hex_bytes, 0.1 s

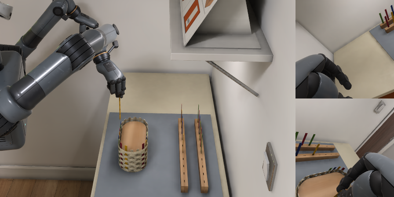R -105 893 1417, 9 100 -3, 58 -8 -81, 0, tips 16 41 123, 24 51 125, 6 45 63, -14 43 56. L -250 854 1792, 0 100 0, -99 0 -17, 5, tips 17 -32 124, 25 -61 125, 6 -44 75, -13 -40 67. Base. Camera 1134, 0 54 84, 100 0 0

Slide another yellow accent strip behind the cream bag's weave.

8017FA8377F881B802FFF800800800800800800800800800800800800800800800800800800F47800800800800800800800800800800800800800800800
